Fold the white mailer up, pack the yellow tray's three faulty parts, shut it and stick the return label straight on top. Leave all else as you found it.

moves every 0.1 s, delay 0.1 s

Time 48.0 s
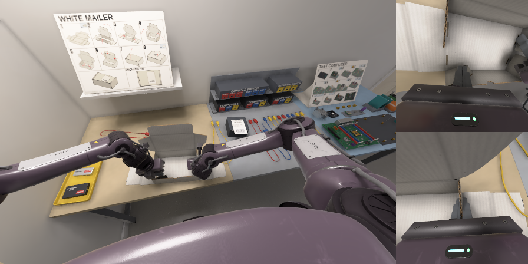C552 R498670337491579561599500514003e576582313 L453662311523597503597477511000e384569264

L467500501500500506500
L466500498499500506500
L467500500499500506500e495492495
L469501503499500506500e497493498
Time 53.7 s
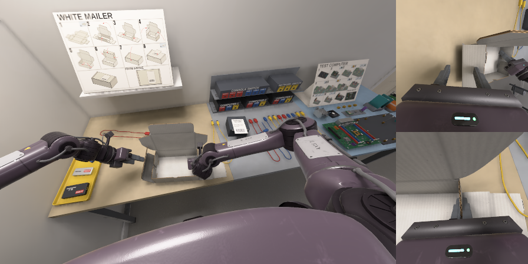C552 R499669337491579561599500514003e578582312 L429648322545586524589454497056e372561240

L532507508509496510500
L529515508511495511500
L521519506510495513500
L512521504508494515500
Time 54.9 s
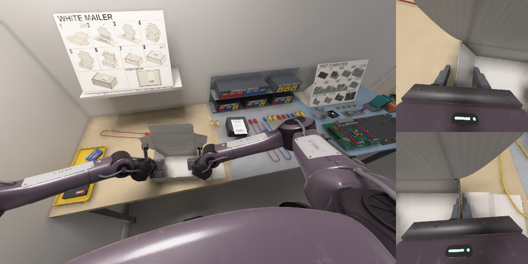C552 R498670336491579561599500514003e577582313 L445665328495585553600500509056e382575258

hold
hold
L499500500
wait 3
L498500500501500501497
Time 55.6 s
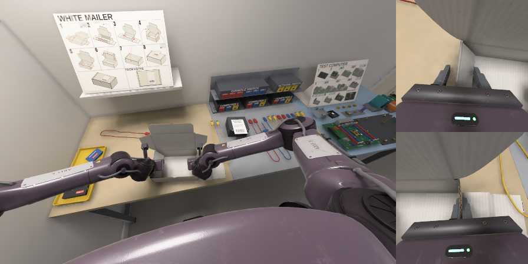C552 R498670336491579561599501514003e577582313 L445665328496585553600499509056e382575258

hold
L499501500501500500500
L499501501502500500500
hold
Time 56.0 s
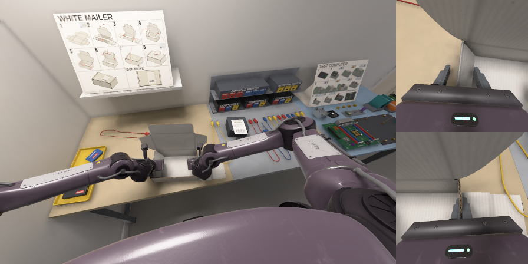C552 R498670336491579561599501514003e577582313 L444665328496584554600500509055e382575258

L499500500501500501497
L499501500501499500500
L499501500502499500497
L499501500
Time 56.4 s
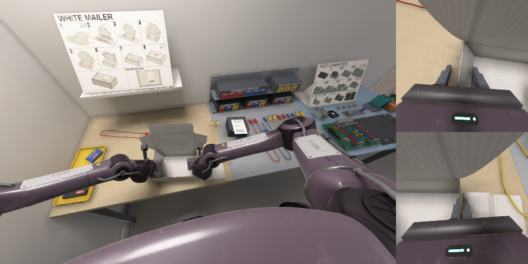C552 R498670336491579561599501514003e577582313 L444665328495583556600500509048e382575257

L499501500501500501497
L499505500
L499509500501500500497
L499511499
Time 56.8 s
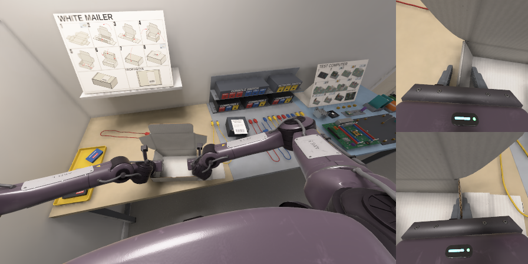C552 R498670336491579561599501514003e577582313 L444666329495582557600500510043e382575257

L499512499500500501497
L499516499
L498518499500500500497
L498518499
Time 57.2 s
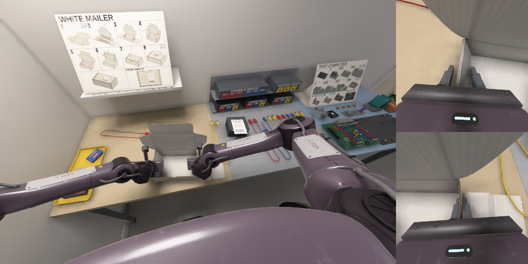C552 R498670337491578561599501514003e576582314 L444668330495582557600500509037e382576259

L498517500502500500497
hold
L497512500503501500497
hold
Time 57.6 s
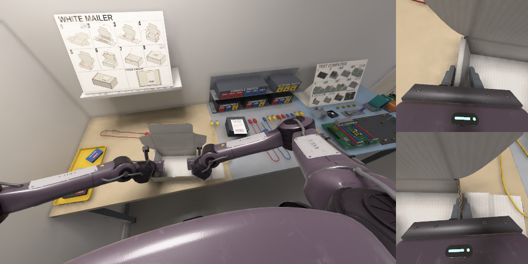C552 R497670337490578561599501514003e576582314 L443669329494583555600500510032e382577259

L497512501503501500497
hold
L497512501503500500497
hold
L497512501503500500497
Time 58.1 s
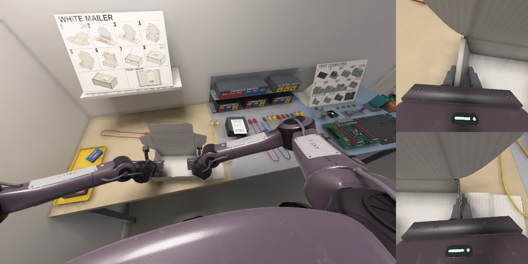C552 R498670337490578561599501514003e576581314 L444669329495583555600500510029e383577259

L497512501503500501490
L497509501503500501490
L496505501504501501490
L496502501503501502490
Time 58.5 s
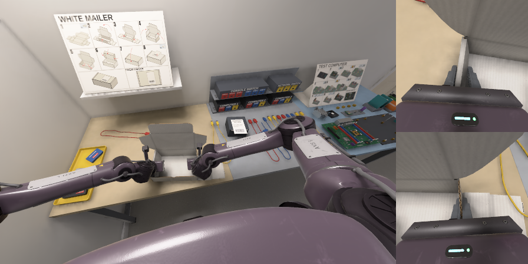C552 R498670337490578561599501514003e576581314 L444669329496583555599499510025e382577259

L497499501503501502490
L498498501503500502490
L499499501503500503491
L500499501503500502492
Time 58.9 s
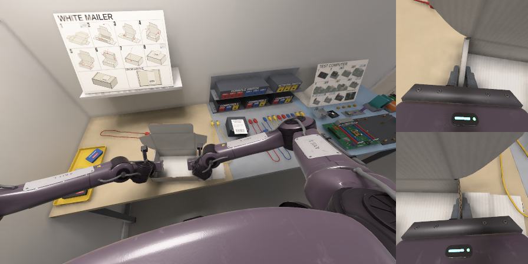C552 R498670336491578561599501514003e577581313 L443669329496583555600498509015e382576257

L501500501503500502493
L502500501503500502495e503499506
L503500501503499502495
L503500501503498501495
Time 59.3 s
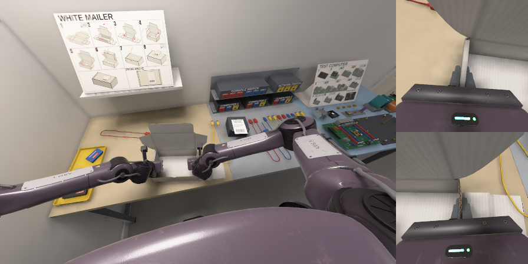C552 R498670336491579561599501514003e577581313 L443668329497583556600499507010e382575257

hold
hold
L502505502502497501510
L502509502
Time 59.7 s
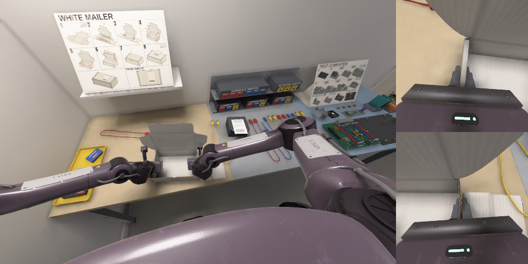C552 R498670336491579561599501514003e577581313 L443668328497583556600499507009e382575257

L502513502
L502516502
L502515502
L502515502503499501491
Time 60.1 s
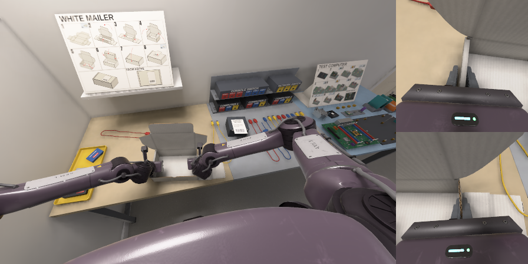C552 R498670337491579561599501514003e577582314 L443669329496583555600499508019e382576259

hold
hold
hold
L502514502503499501497
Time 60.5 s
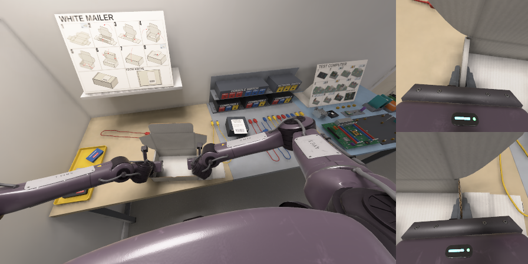C552 R498670338491578561599501514003e577582314 L443669329496583555600499508011e382576259

hold
L502514503504499501495
hold
hold
hold
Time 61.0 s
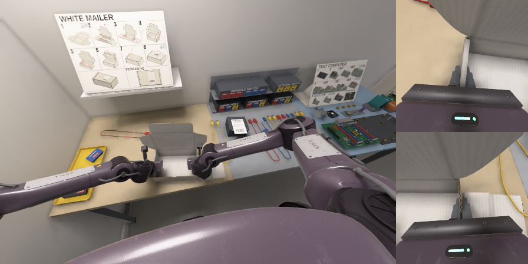C552 R498670338491578561599501514003e577582314 L443669329496584555600499508010e382576259

R500500501
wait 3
R500500501500500500540 L502514503504498501507
R500500501500500500540
R500501501500500500540
R500501501500500500540
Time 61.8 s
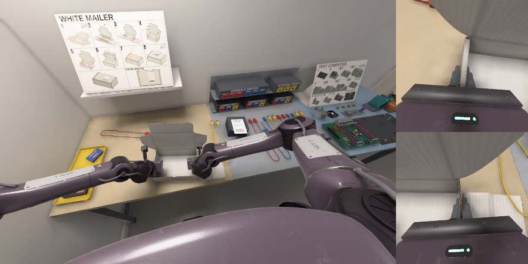C552 R498670338491579561599500514005e577582314 L443669329496584555600499508010e382576259

R501501500500500500540
R501501500500500500529
hold
hold
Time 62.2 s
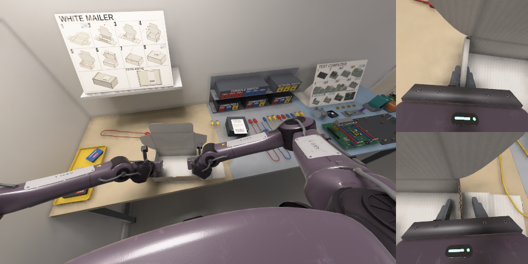C552 R498670337491579561599500514055e577582314 L443669329497584555600499508010e382576259

R500499499500501501500 L502513502
R499496495499503502500 L502510502
R500492493497504503500e511513489 L501507501
R501488492496503505500e517509488 L501504500
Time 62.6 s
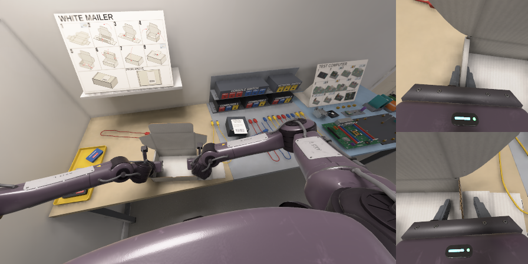C552 R498669335491580560599503512056e578583313 L443669329497584555600499508010e382576258

R503485491495499508500e523492493 L501501499
R502481488491493514500 L501498499
R505477485487489520500 L501497499
R512473482484488524500 L501498499
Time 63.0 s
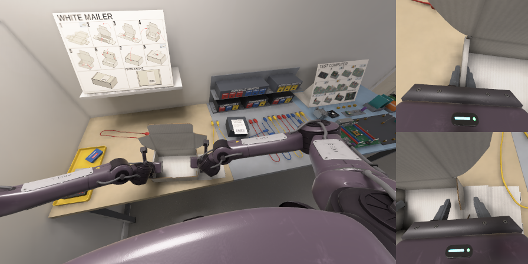C552 R499662330475584549597520515056e589580307 L443668327495583556600499509010e382575256

R524474483483488520500 L499498497
R543485488483492508500 L492499493501499501500
R555498492483496494500 L485500489500498500500
R555508495484498482500e502486501 L481501486500498500500
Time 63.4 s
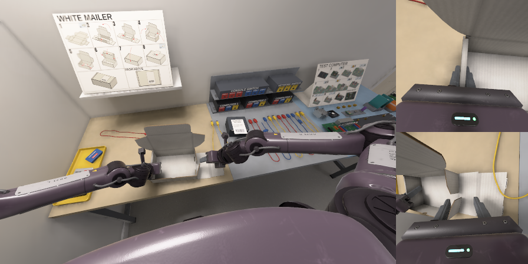C552 R513653325453586522588543519056e611566293 L440668326494582557599500510010e380575255

R547514497486498476500e486493520 L480501486501498500500
R533517500490499477500 L481501488501498500500
R521519501493501480500 L486503490
R515521501494501481500 L492508494501499500500
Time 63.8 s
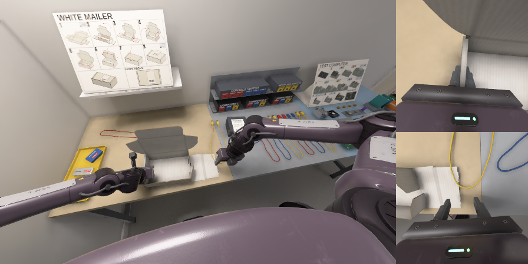C552 R531659324482598505597517515056e610562297 L432668320493582557599500513010e376572247

R510518500496501484500 L498512497
R505509500
hold
L500508496
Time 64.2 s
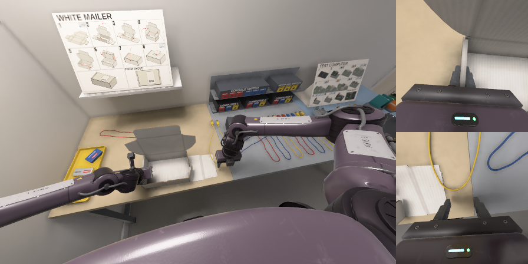C552 R534665324499600500599501513056e599565305 L431669320492583555599500515010e376572246

L500508496503501501500
hold
hold
hold
R499500499
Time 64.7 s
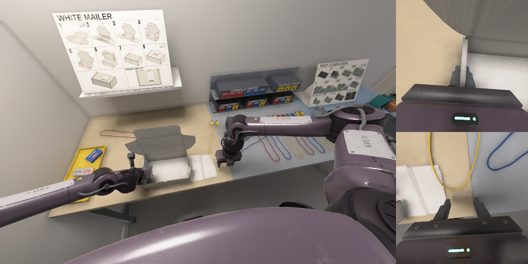C552 R534665324499600500599501513056e599565306 L431669320492583555599500515010e375572246

R498500499
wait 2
R499499499
hold
R498499500
R494500510
R488500523500499499500
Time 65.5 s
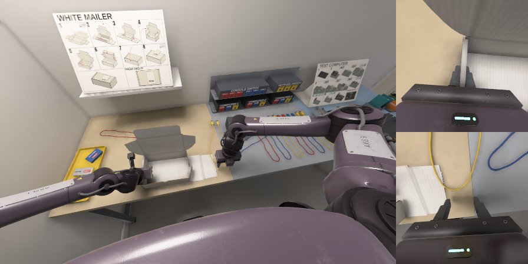C552 R534665324499600500599501513056e599565306 L431669320492583555599500515010e375572246

R484500531
R483500533
R484501532e475500514
R485502530e475499513
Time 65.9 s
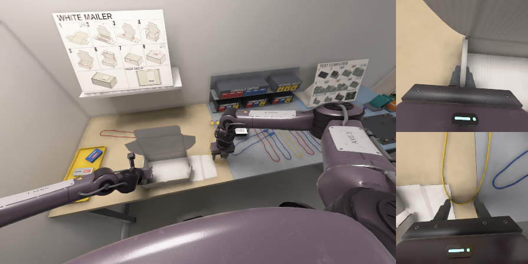C552 R528666337500600500599500514056e590566311 L431669320492583555599500515010e375572246

R487505525
R490509519
R493511511
R498511503
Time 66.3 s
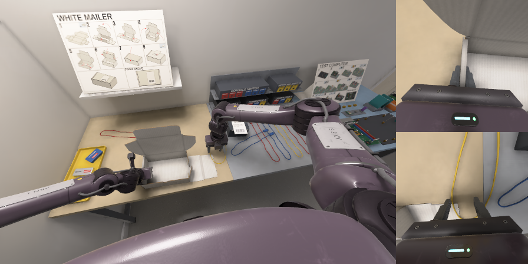C552 R522668348500600500599500514056e580567316 L431669320492583555599500515010e376572246

R506508500
R514503501
R518499502
R518498501
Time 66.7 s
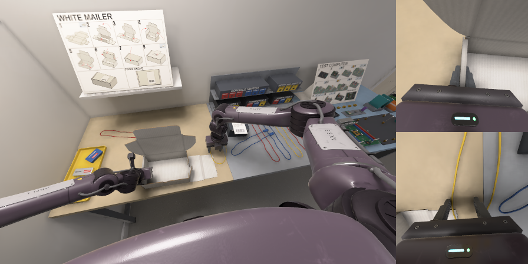C552 R525672350500600500599500514056e581569315 L431669320492583555599500515010e376572246

R510493499
R502487496
R500487487500500499500
R502492476500500497500e507493498
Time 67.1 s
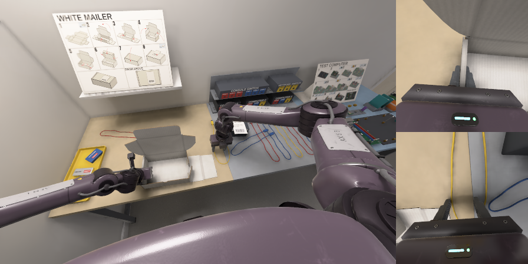C552 R530669350500600500599500514056e585567314 L431669320492583555599500514010e375572246

R505496468500500496500
R506498465501500496500
R506499465501500496500
R506500467500500497500
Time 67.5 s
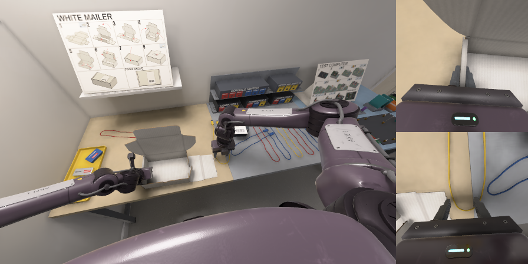C552 R532667337505600501599495514056e590565312 L431669320492583555599500514010e376572246

R504504474500500498500
R502509482
R501508491
hold
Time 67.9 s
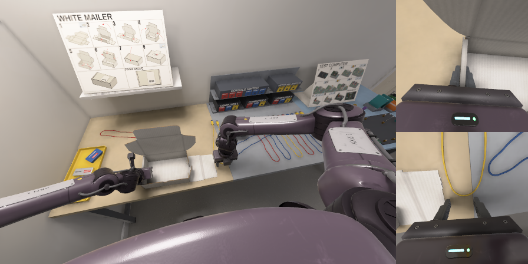C552 R534669326508600502599492514056e592567310 L431669320492583555599500515010e375572246

R499500499
hold
hold
R499502499 L501508498
R500505498500500499500
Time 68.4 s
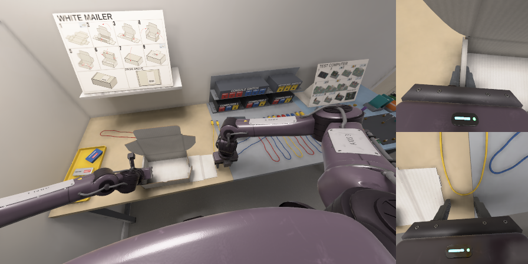C552 R534670326508600502599492514056e592568310 L431669320492583555599500515010e375572246

R498505498
R494502498
R491500498
R490500498
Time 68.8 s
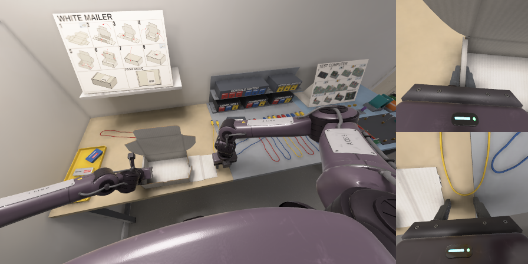C552 R533671325509600501599491514055e591569311 L431669320492583555599500514010e375572247

R492496499
R493490499
R492484498
R489482498e497491504
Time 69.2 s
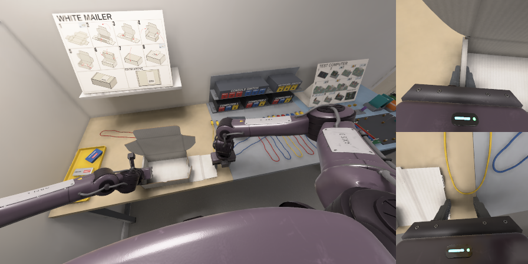C552 R531669325510600501598490514054e589569311 L430669320492583555599501514010e375572246

R486481497e495491505
R482480497e492489507
R479481496e489490508
R478484496e487493508
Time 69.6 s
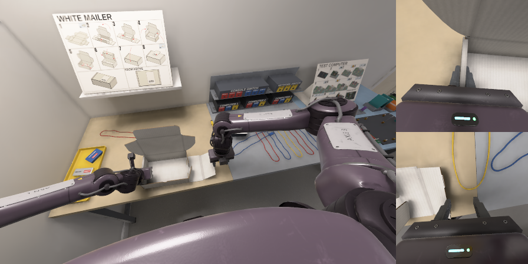C552 R527661325510600502598490514054e587564313 L430669320491583555599501515010e375572247

R491492498500500504500
R509501500499500507500
R521512502499500508500
R522521503499500508500
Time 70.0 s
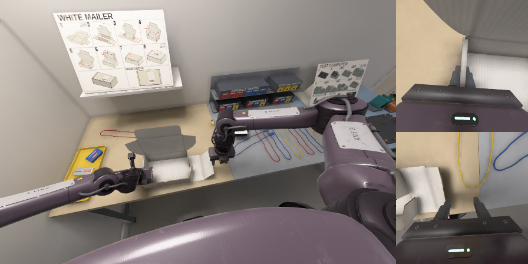C552 R528658324503600500599497515055e591562312 L431669320492583555599500514010e376572246

R514525501499500507500
R503524500499500506500
R492513499499500507500
R485501498499500508500
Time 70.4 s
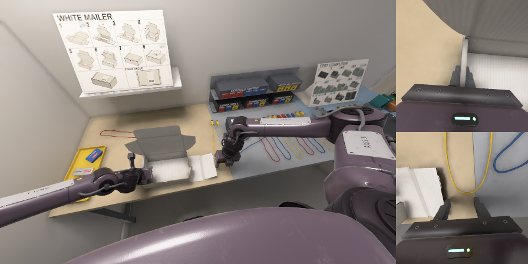C552 R532669325493600498599507515056e599565306 L431669320492583555599500514010e375572246

R485495497499500511500
R485494497499500514500
R483493499499500516500
R480491500499499517500 L502508499
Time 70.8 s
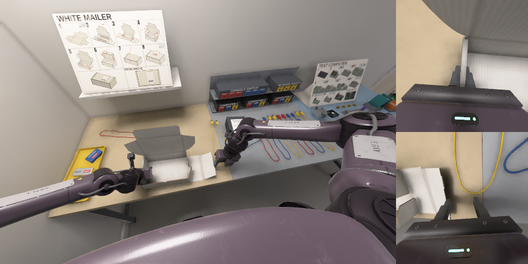C552 R528667325476597497596524514054e603566301 L430669320491583555599501514010e375572246

R476486502501499517500
R476482504503500516500e509495491
R475477505505500512500
R475476504506500507500
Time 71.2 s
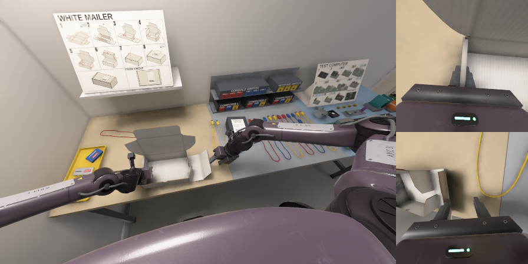C552 R519661326453588499587546516055e610565296 L431669320492583555599500515010e376572247

R472477504507500504500
R470478504507500502500
R468481504508501500500
R467485503508501498500
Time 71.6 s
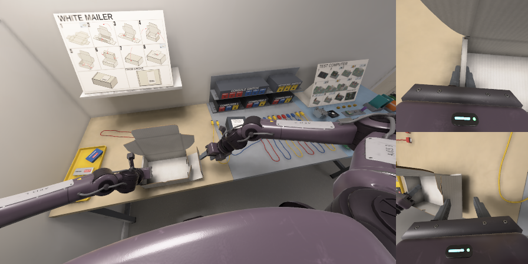C552 R507651328449586507585549521055e609564298 L431669320492583555599499515010e375572246

R466490501509501496500
R465494501510502495500
R466503500511503493500e461507527
R469513501513504491500e454510527
